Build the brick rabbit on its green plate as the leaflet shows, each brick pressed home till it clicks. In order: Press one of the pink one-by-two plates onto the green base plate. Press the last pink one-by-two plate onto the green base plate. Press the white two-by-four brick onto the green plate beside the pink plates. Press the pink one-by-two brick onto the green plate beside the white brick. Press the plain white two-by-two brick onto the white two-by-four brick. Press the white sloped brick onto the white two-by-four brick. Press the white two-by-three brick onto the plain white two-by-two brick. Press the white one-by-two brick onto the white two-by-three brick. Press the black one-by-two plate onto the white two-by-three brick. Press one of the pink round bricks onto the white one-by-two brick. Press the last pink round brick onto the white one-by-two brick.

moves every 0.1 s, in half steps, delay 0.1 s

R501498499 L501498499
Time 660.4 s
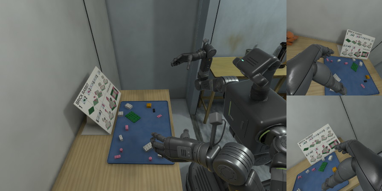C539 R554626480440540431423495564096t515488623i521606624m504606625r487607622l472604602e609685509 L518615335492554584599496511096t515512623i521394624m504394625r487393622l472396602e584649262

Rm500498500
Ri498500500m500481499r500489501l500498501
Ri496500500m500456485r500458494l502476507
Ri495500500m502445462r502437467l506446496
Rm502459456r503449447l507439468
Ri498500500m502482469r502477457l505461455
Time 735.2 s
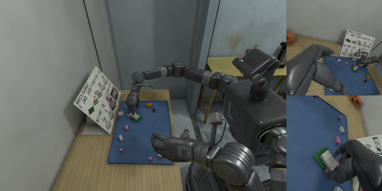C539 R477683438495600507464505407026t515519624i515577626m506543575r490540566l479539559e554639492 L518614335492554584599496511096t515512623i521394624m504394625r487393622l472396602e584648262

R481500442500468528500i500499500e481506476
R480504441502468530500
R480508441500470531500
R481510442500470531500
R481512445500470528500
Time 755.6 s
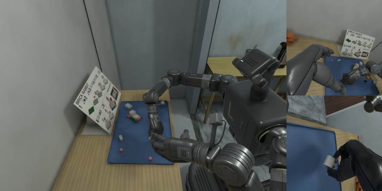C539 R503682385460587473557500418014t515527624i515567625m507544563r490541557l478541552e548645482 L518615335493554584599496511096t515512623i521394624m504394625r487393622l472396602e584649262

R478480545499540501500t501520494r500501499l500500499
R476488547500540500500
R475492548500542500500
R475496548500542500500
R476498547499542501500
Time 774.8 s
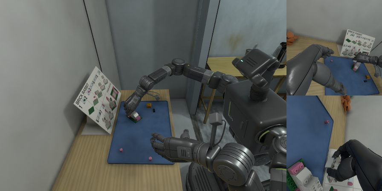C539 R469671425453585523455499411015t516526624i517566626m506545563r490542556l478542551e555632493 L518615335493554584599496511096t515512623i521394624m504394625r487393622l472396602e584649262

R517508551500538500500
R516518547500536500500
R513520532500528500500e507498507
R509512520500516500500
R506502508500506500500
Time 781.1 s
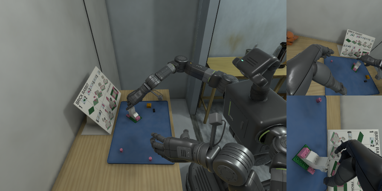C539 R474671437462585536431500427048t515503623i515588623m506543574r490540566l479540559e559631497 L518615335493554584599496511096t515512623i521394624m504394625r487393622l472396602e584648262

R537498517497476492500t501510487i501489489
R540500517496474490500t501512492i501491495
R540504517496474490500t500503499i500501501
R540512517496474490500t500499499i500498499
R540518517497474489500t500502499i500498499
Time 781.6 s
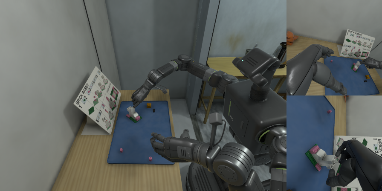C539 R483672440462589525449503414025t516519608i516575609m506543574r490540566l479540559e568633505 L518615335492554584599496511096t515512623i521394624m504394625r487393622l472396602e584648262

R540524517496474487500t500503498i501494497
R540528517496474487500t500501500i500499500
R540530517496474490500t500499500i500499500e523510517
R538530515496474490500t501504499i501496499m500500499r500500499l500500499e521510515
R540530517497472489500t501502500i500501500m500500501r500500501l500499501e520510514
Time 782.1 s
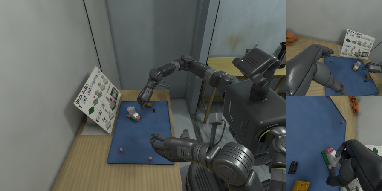C539 R492678443466593515467503406022t516520607i517571607m506543574r490540566l479540559e573636510 L518615335492554584599496511096t515512623i521394624m504394625r487393622l472396602e584648262

R540530517497472489500
R540530517497474489500m500500501r500500501l500500501
R538530515494474489500
R538526515494474489500
R535522515496476490500
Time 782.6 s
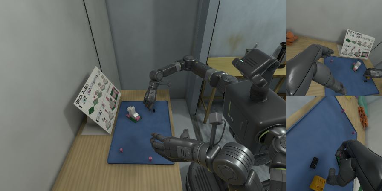C539 R502686447472596505490502401021t517522607i517572607m506543575r490540567l479539560e578639513 L518614335492554584599496511096t515512623i521394624m504394625r487393622l472396602e583649262

R530516513499480493500
R521510507500486494500
hold
hold
hold
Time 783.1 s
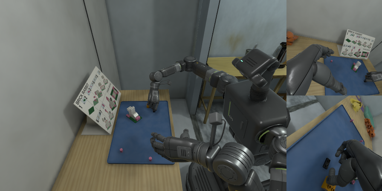C539 R508690449477597499505500400021t517522607i517572607m506543575r490540567l479539560e580641514 L518615335492554584599496511096t515512623i521394624m504394625r487393622l472396602e583649262

R503506500500500500500
R503516500
R503522500499498499500
R501522499
R501516499
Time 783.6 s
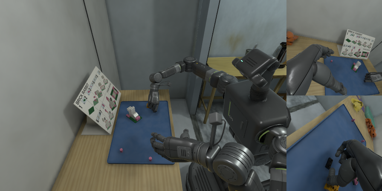C539 R508694449478598498506500400021t517522607i517572607m506543575r490540567l479539560e580642514 L518615335492554584599496511096t515512623i521394624m504394625r487393622l472396602e583649262

R501512499t500503500i500498501
R503506500t500505500i500495501
R503504500i500495500
Ri501494500
R500500500t500502500i501494500
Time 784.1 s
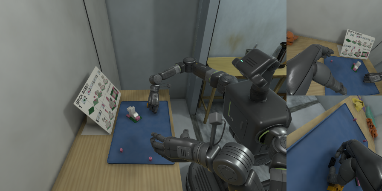C539 R508696449478598498506500400014t517526607i517567608m506543575r490540567l479539560e580643514 L518615335492554584599496511096t515512623i521394624m504394625r487393622l472396602e583649262

Ri501495500
Rt500499499i500498499
Rt500502498i501496497m500500498r500500498l500500498
R501498501t500506497i501493496m500500497r500500497l501500497
R503494500m500500497r500500497
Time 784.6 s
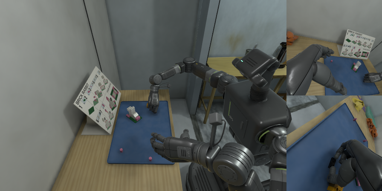C539 R508696449478598498506500400013t517527606i518565608m507543573r490540565l479539558e579643513 L518615335492554584599496511096t515512623i521394624m504394625r487393622l472396602e583649262

R501486499500502500500t500507497i501491496m500500497r500500497l501501497
R491472497500508500500t501507498i502491497m500500497r500500497
R476458496501514501500m500500497r500500497l500500498
R456450490501526501500m500500497r500500497l500500498e479480487
R439446488500534500500e469476480
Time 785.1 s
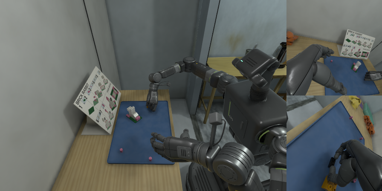C539 R505691449478597500499500400011t518528607i519563608m507543569r490540561l479540555e579642513 L518615335492554584599496511096t515512623i521394624m504394625r487393622l472396602e583649262

R431446488500540500500t500507496m500500497r500501497l500501498
R428448488500542500500
R429448486501544501500m500500497l500501498
R428446488501544501500m500501498r499501498
R428448488500542503500
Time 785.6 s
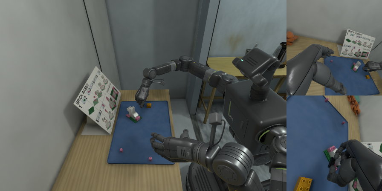C539 R485677446480598509461501408011t518528607i519563608m507544564r490541557l478541552e567635505 L518615335493554584599496511096t515512623i521394624m504394625r487393622l472396602e584648262

R429456489499542501500e454468458
R429476486500542500500m500501499r500502499l500501499
R432498489501540501500
R448522490501532501500
R463532495500522503500
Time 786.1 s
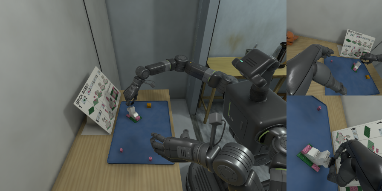C539 R469673444484598515435501424011t518528607i519563608m507545563r490543556l478542551e559630497 L518615335492554584599496511096t515512623i521394624m504394625r487393622l472396602e583649262

R483528497501512501500
R494516500
R503506500
hold
hold
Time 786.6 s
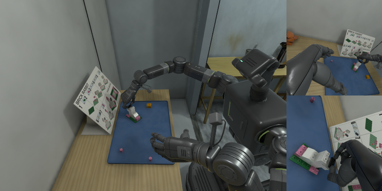C539 R466678443484597516429501429011t518528607i519563608m507545563r490543556l478542551e556632494 L518615335492554584599496511096t515512623i521394624m504394625r487393622l472396602e584649262

hold
R501498501499502501500
R501496501500504503500
R503496500500506503500
R503496500500504503500
R503502500
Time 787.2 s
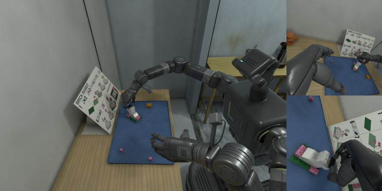C539 R466678443483597517427499431011t518528607i519563608m507545563r490543556l478542551e556632494 L518615335492554584599496511096t515512623i521394624m504394625r487393622l472396602e584649262

R501504501
R501506501
R501504501
R503504500
R503506500
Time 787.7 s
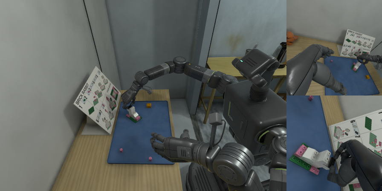C539 R466679443483597517427499431011t518528607i519563608m507545563r490543556l478542551e556632495 L518615335492554584599496511096t515512623i521394624m504394625r487393622l472396602e584649262

R504508499
R504512499
R504512499
R506512497
R506512497501500499500
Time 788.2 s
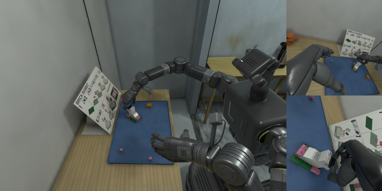C539 R466680443483597517427499432011t517528607i518564608m507545563r490543556l478542551e557633495 L518615335492554584599496511096t515512623i521394624m504394625r487393622l472396602e583649262

hold
hold
R504506499t501505498i500493497
R503500500t500502499i500497499
R500498500t500499500i501500500
R500496500t500498500i500501500
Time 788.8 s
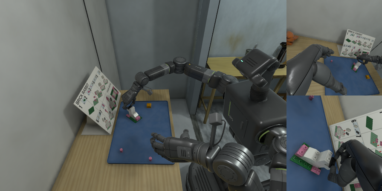C539 R466680443483597517427499432011t516528607i518564608m507545563r490543556l478542551e556633494 L518615335493554584599496511096t515512623i521394624m504394625r487393622l472396602e583649262

R500494500t500497500i500503500
R501490501t500497500i500504500
R503480500t500496500i500506500m500499502r500499502l500499501e500486497
R503472500i499504500m500499506r500498504l500499503
R503468500t500499500m500498507r500497505l501498506
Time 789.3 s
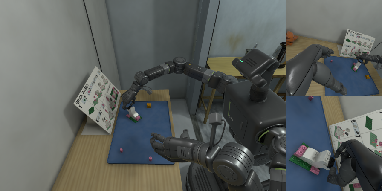C539 R466678443483597517427500432018t517524607i518569608m507545564r490543557l478542551e556631494 L518615335492554584599496511096t515512623i521394624m504394625r487393622l472396602e584648262

R501470501m500499507r500499506l501499504
R501478499m500500505
Rm500500504r500501503l501498503
R503498500r500500502
Rr500500502
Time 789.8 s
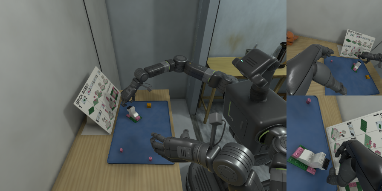C539 R466673443483597517427500432019t517523607i517570608m507543573r490541564l479539557e556629494 L518615335492554584599496511096t515512623i521394624m504394625r487393622l472396602e584649262

Rl500500501
Rr500499501
hold
Rt501498504i499504506
Rt501489513i498514514
Rt502477517i498527516
Rt498469511i499529508l500501501
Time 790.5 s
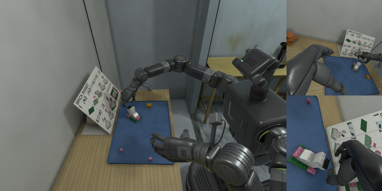C539 R466674443483597517427500432038t518512620i515586623m507543574r490540566l479538559e556629494 L518615335492554584599496511096t515512623i521394624m504394625r487393622l472396602e584649262

Rt498476503
Rt498488500i501508499
Rt499495499
hold
hold
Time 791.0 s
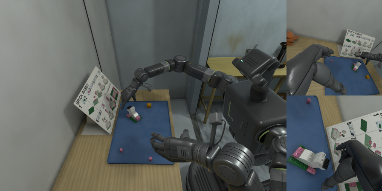C539 R466674443483597517427500432072t516488623i515606624m507543574r490540566l479539560e556629494 L518615335492554584599496511096t515512623i521394624m504394625r487393622l472396602e584649262

R504496493497502500500t500506501i500497501
R508496483496506499500t500512502i500491502
R517496460490512499500t500515501i500489501
R525498440484518496500i500486501
R532498425480522494500i500488500
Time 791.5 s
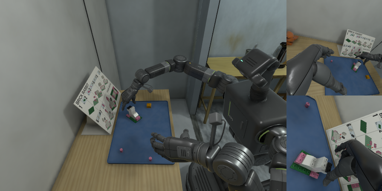C539 R468673438485598513423497436055t515500624i515595625m507543574r490540566l479539560e556629494 L518615335493554584599496511096t515512623i521394624m504394625r487393622l472396602e584649262

R533496421479524493500i500488500e490488485
R535496419479524493500t499501498i499489500
R535498419479524493500t499507500i499488500
R536504418479526493500t500512500i500488500
R535506419476526493500t500511500i500489500
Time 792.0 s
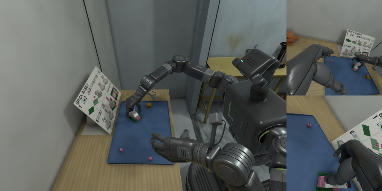C539 R476674418492600498412492454037t515508625i515576626m507543574r490540566l479539560e554627490 L518615335492554584599496511096t515512623i521394624m504394625r487393622l472396602e584649262

R535510419476526493500t500510500i500494500e481502473
R535514419479524493500t500510500i500496500e479502468
R535518419479524493500t500510500e476506462
R535520419479526493500t501501499i501494499l500500499e476512462
R535518419476526493500t500501500i500499500e474516458
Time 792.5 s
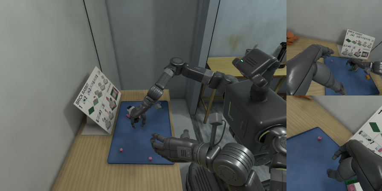C539 R485678395496598479403491477015t515524624i515566625m507543574r490540566l479539560e548629481 L518615335493554584599496511096t515512623i521394624m504394625r487393622l472396602e584649262

R536518418476526493500t500501500i500499500
R535518419477524495500t500508499i500495499m500500499r500501499
R536520421479524493500t500502500i500501500m499500500r500500501l500500501
R538520419479526493500t500501500r500500501e476524439
R538518419479526493500e477524435
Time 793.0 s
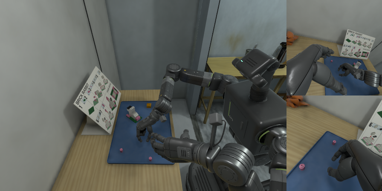C539 R494683374495592462400495500012t515527624i516565625m506543574r490540566l478539560e541634469 L518615335493554584599496511096t515512623i521394624m504394625r487393622l472396602e584649262

R536514423479524493500e480524435
R532514430480522494500e484528442
R522508452484516496500e490520456
R514502472490510499500
R507498490
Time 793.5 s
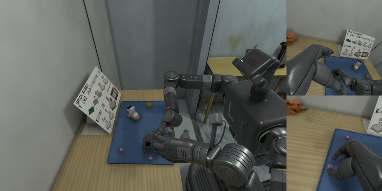C539 R500686358492587451401500517013t515527624i516566625m506543574r490540566l478539560e538639457 L518615335492554584599496511096t515512623i521394624m504394625r487393622l472396602e584649262

hold
R501498501
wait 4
R501498504
hold
hold
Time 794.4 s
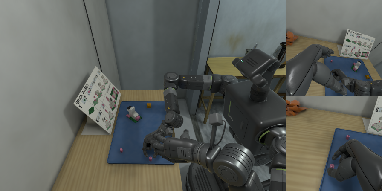C539 R500686358491586450401500517013t515527624i516566625m506543574r490540566l478539560e538640456 L518615335492554584599496511096t515512623i521394624m504394625r487393622l472396602e584649262

hold
R500508503
R499518501
R499524501
R500522500500500500500t500502500i500498500
R501516501t500504500i500495500
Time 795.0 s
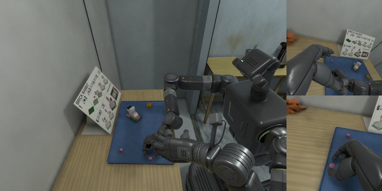C539 R500689358491586450401500517013t515527624i516566625m506543574r490540566l478539560e538642456 L518615335492554584599496511096t515512623i521394624m504394625r487393622l472396602e584649262

R503512503t500504500
R503508503t500504500i500495500
Rt500504500i500495500
R500502503i500495500
Rt500499500i500498500
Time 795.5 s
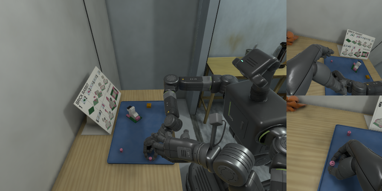C539 R500692358491586451401500517005t515532624i516561626m506543574r490540566l478539560e538644456 L518615335492554584599496511096t515512623i521394624m504394625r487393622l472396602e584649262

Rt500506498i501493497r500500499l501500499
Rt501513496i502487495m501500497r500500497l501500497
R500494508t501518494i503484493
R496488518i503485494m500500497r500500497l501500497
R486476545500502500500m500500497r500500497l500500498e507480538
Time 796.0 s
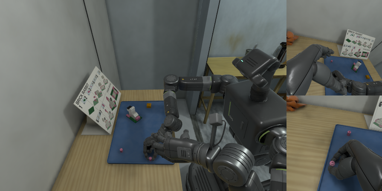C539 R499692358492587451401500517003t515533624i516558625m507543571r490540564l479539557e538644457 L518615335492554584599496511096t515512623i521394624m504394625r487393622l472396602e584649262

R476464569i502485494m500500497r500500497l500500498e513472558
R470454591500504500500t502516495m500500497r500500497l500500498e520470573
R467450596e526474579
R465450601500502500500m500500497r500501497l500501498e532474579
R465450601500502500500e536476575
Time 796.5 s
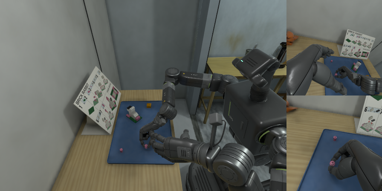C539 R493683377491587451402500519003t515533624i516558625m506544568r490540560l479540554e544637475 L518615335493554584599496511096t515512623i521394624m504394625r487393622l472396602e584649262

R465450601500504500500m500500497l500501498e539478572
R465450601m500500497r499501498l500501498e539482563
R464452599500502500500e537482556
R464450599500502500500
R465454601500504500500m500501499r500502499
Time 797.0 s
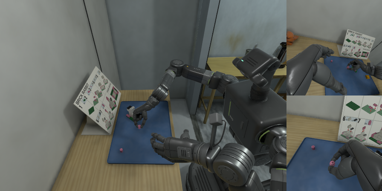C539 R484672401490587451402500521003t515533624i516558625m507544563r490541557l478541551e553632491 L518615335492554584599496511096t515512623i521394624m504394625r487393622l472396602e584649262

R465458601
R467478599500504500500
R465496598
R468514592500504500500e526510528
R471518584e524506524
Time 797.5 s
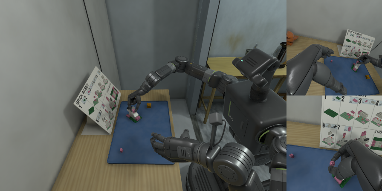C539 R476666424489587451403501524003t515533624i516558625m507545563r490543556l478541551e560633499 L518615335492554584599496511096t515512623i521394624m504394625r487393622l472396602e584649262

R482516558501502501500
R492508534
R499504513
R499500504
hold
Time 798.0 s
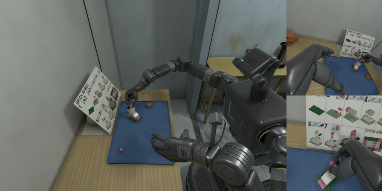C539 R471669437487587452403500525003t515533624i516558625m507545563r490543556l478541551e564634502 L518615335492554584599496511096t515512623i521394624m504394625r487393622l472396602e584648262

hold
hold
hold
Rt503517495
R503498497
hold
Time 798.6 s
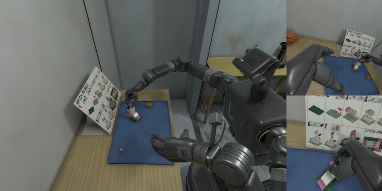C539 R471669437487587452403500525003t516533624i516558625m507545563r490543556l478541551e564634502 L518615335492554584599496511096t515512623i521394624m504394625r487393622l472396602e584648262

hold
hold
R503500500499500499500
R503504500500500497500
R503504500
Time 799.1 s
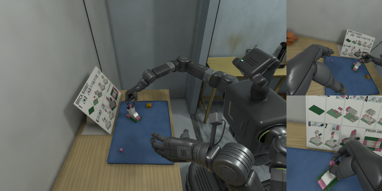C539 R471670436488587451403501525003t516533624i516558625m507545563r490543556l478541551e564634502 L518615335492554584599496511096t515512623i521394624m504394625r487393622l472396602e584648262

R503504500
R503502500
R503504500
R503504500
R501506501
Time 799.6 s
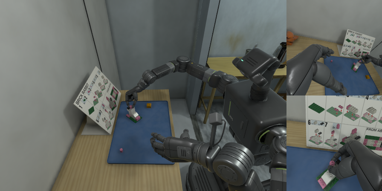C539 R471671436488587452403501525003t516533624i516558625m507545563r490543556l478541551e564635502 L518615335492554584599496511096t515512623i521394624m504394625r487393622l472396602e584648262

R501510501
R503512503t500517494
R503514503
R504516504
R504518504
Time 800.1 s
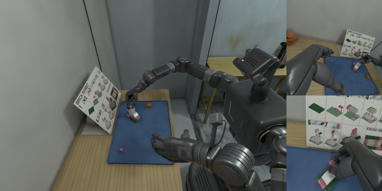C539 R471672436488587452403501525003t517533624i516558625m507545563r490543556l478541551e564635502 L518615335492554584599496511096t515512623i521394624m504394625r487393622l472396602e584648262

hold
hold
R503504500t499512496i502488496
R503500500t500504499i501496499
R501496499t500499500i500501500
R501496499t500499500
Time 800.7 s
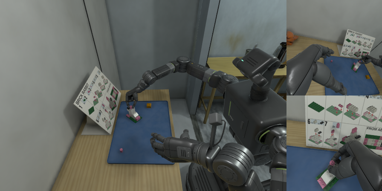C539 R471672437488587452403501525005t517532624i516560625m507545563r490543556l478541551e564635502 L518615335493554584599496511096t515512623i521394624m504394625r487393622l472396602e584649262

R501494499t500498500i499501500
R503492500t500501500i500499500
R503490500t500498500i499503500
R501488499t500496500i500506500m500499504r500499504l500499502
R500482489t499496500i500506500l501498505
